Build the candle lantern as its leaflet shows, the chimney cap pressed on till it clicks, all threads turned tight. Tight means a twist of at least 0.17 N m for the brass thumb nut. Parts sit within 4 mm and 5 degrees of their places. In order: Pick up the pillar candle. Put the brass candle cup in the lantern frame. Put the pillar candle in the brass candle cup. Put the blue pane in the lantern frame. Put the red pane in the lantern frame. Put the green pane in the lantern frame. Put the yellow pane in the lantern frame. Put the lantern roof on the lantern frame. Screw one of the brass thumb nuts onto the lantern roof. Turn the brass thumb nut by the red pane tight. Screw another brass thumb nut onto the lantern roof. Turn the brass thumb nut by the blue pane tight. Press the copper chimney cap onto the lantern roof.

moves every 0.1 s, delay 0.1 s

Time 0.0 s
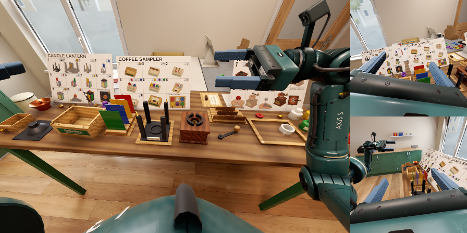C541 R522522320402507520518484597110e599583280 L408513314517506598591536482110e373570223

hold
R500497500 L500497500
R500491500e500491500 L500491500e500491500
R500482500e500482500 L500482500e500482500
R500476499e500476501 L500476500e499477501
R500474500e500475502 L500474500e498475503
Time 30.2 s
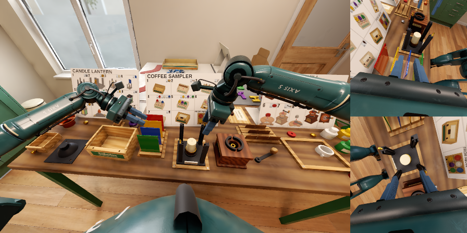C541 R529579327478597508517495598054e606537292 L470582340582556494495497400026e382561280

R530488498505508516500
R531488499505508517500
R532487499506507517500 L500500500
R533487499506507516500
R532487499505508516500
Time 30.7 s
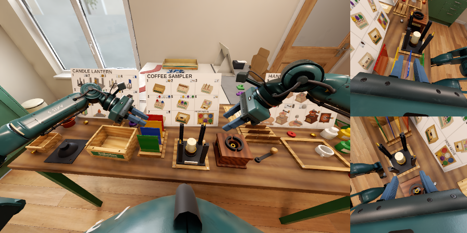C541 R546572326452585523533493594054e626542268 L470583340582556493494498400026e383562282

R531487499505508517500
R532487499505508517500
R533487499505508516500
R533486499506507517500
R530487499505507516500
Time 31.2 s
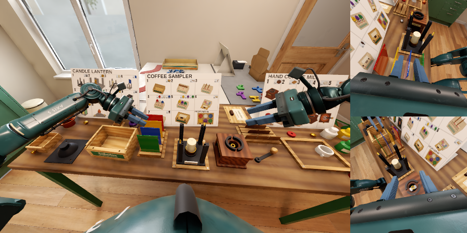C541 R563565326434565538548497588054e634542242 L470583340582556493494498400026e383562282

R520492500503505510500
R508497500
hold
hold
L505507496
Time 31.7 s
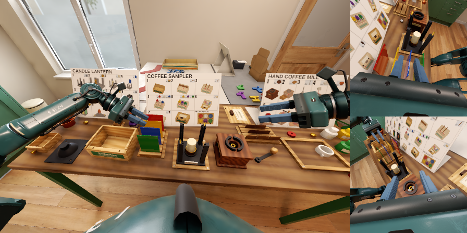C541 R570562326429554544553500585054e635540231 L470583340582556493494497400026e383562282

L510514492
L513517493499501500500
L513516496
L513516498
L513514499
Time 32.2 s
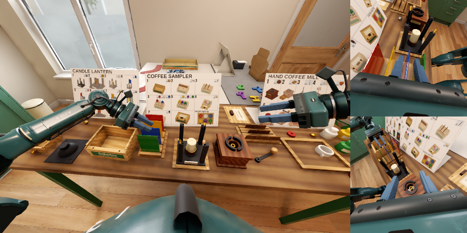C541 R570562326429555544553500585054e635540231 L475590338582556492493497400026e384565282

L508509499
hold
hold
L500499500500500500474
hold
L500500500
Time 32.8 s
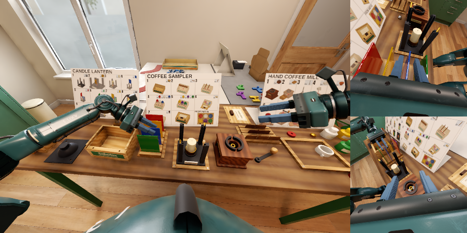C541 R570562326429555544553500585054e635540232 L478593338582556492493497400026e386567283

hold
hold
hold
hold
hold
L500480500
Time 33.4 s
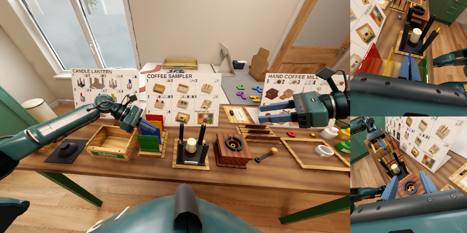C541 R570562326429555544553500585054e635540232 L478593338582556492493497400003e386567283

L500459501e496482505
L500449501
L500452500
L502454501
L506455501
